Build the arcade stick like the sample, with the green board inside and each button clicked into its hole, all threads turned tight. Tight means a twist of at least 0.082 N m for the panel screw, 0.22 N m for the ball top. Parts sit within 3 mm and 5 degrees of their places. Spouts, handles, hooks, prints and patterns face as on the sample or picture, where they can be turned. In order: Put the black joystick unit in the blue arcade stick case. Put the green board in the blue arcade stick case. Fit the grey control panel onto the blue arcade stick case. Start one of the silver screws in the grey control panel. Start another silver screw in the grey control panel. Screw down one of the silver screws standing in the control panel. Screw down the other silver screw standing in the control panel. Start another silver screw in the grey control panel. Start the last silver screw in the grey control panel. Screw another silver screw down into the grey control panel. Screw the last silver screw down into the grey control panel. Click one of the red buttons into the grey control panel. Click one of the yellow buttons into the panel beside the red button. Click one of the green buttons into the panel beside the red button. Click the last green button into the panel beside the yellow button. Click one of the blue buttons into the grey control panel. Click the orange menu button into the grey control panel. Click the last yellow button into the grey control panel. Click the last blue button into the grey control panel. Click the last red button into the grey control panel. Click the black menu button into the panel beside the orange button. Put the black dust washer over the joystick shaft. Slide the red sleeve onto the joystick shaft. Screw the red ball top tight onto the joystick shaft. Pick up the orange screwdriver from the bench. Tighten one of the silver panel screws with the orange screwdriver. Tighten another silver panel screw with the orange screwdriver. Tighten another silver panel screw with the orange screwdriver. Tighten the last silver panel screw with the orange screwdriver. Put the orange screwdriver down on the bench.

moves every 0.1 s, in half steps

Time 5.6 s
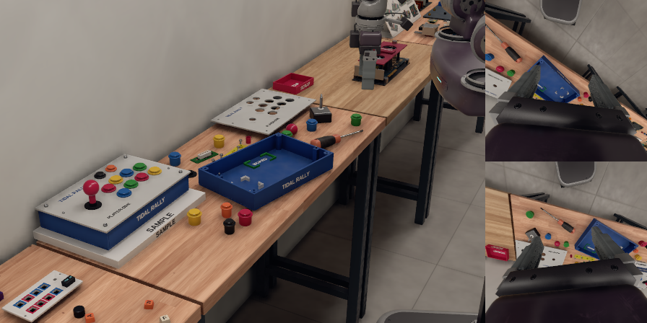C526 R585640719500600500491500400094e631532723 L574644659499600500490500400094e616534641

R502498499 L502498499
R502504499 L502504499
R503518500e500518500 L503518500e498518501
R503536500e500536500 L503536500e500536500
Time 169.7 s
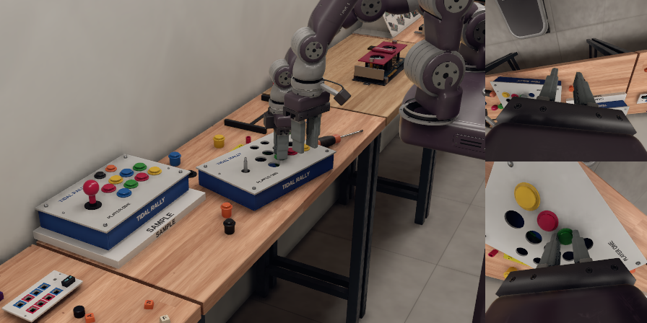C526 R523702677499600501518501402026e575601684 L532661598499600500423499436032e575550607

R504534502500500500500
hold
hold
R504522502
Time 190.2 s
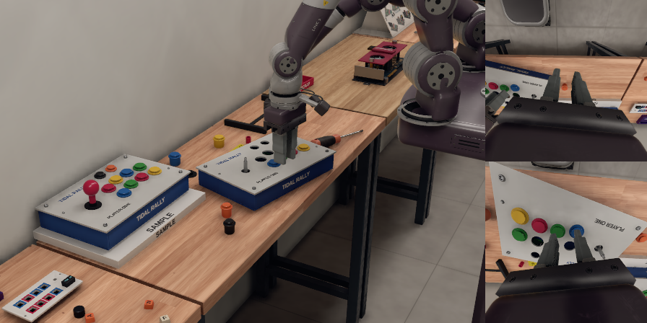C526 R525690673499600500474500403032e578593682 L519673605500600500438500422025e563557609

R582458569 L433568547500472503500
R587468572 L431568545501472502500
R589472571 L430568546501472502500
R587474572 L430570546500472503500
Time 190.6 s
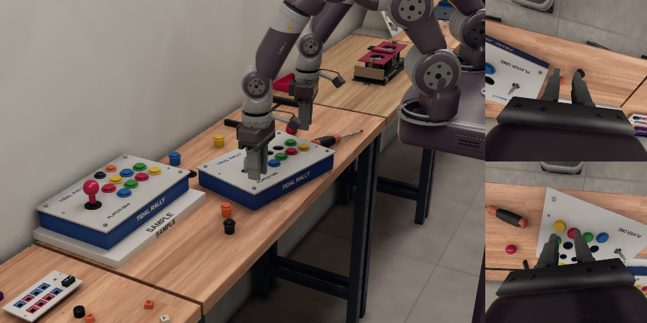C526 R543684688498600500474500403032e588577690 L504688615501600499455500411025e546571613

R589474574 L430570546500470503500
R590474576 L431572545502470503500
R589474574 L438570540502472503500
R590476573 L454562531500476503500
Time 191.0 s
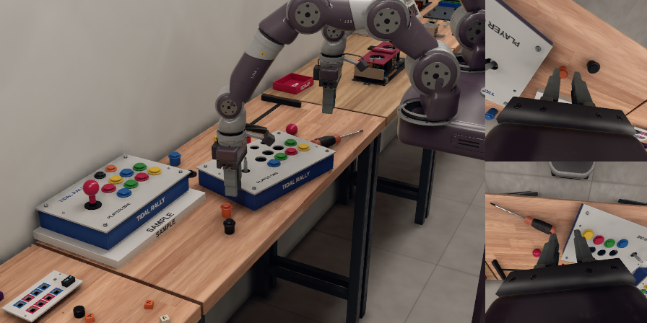C526 R560679704498600500474499403032e599567699 L490703624501600500474500403025e534589619

R590476573 L468548521500480503500
R589476574 L485526511501488504500
R589474574
R589474574
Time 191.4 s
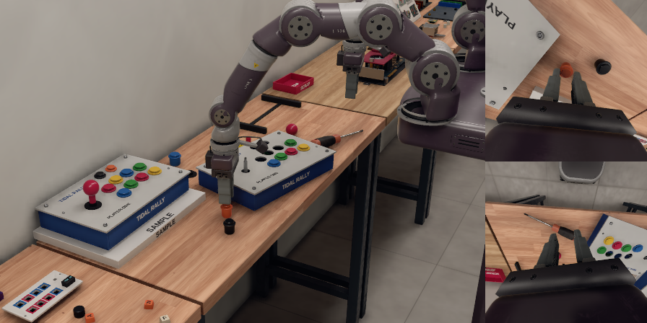C526 R578674719499600500474499403032e612559707 L487708626499600500482500402025e531596621

R589476574
R589476574 L501498502500500500500
R589476574
R587476575
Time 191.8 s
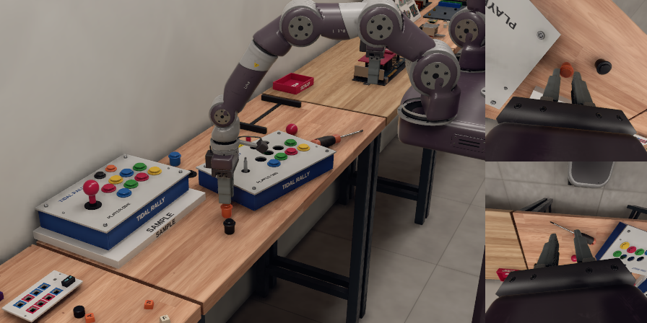C526 R596669735499600500474499403032e624554712 L487708626500600500481500402025e531596621

R587476575
R589476574
R590476573
R590476576
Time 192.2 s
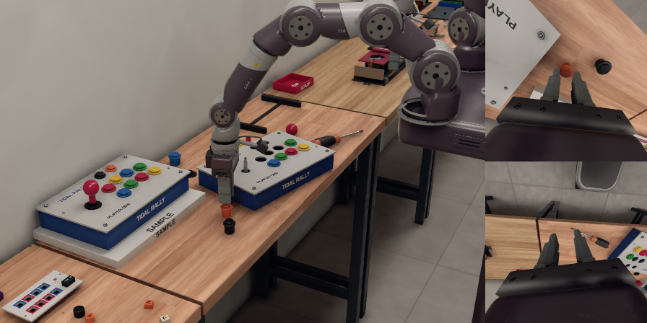C526 R614664750498600500474499403032e635552716 L487708626499600500481500402025e531596621

R590478576
R589478574 L502498499
R583478570
R571482560
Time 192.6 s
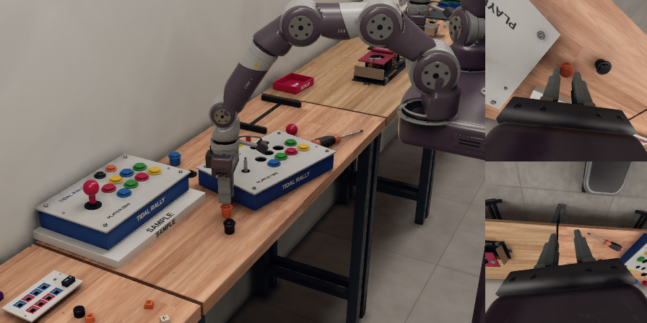C526 R631660765499600500474500403032e642551721 L487708626499600500481500402025e531596621

R555486544
R532492524
hold
hold
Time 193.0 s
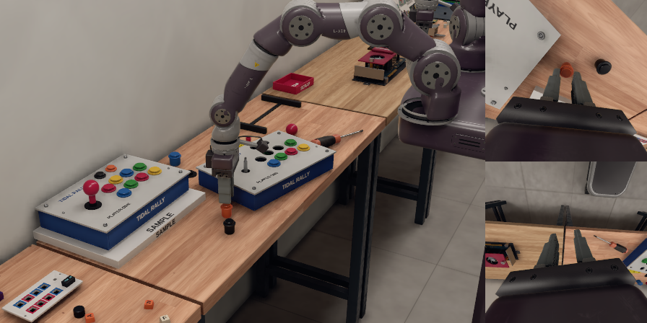C526 R636659769499600500474500403032e645551723 L487708626499600500481500402025e531596621

hold
L502504499
L502512499
L502516499
